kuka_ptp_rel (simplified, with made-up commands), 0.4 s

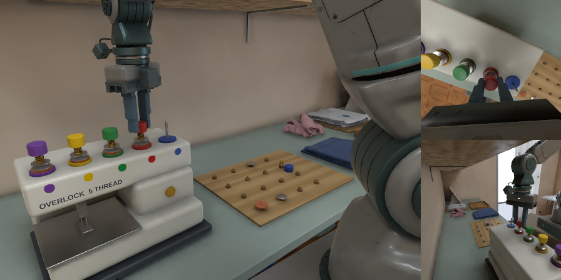R joints -46 21 -35 105 14 58 154, 506 145 255, 0 0 -100, 52 -85 0, 27. Torso joints 537. Base. Camera -44 329 418, 79 -51 -34, -55 -83 -2

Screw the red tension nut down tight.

PTP_REL {A1 -0.24, A2 -0.13, A3 -0.08, A4 0.19, A5 -0.30, A6 -0.33, A7 0.41}
GRIP(41.7)
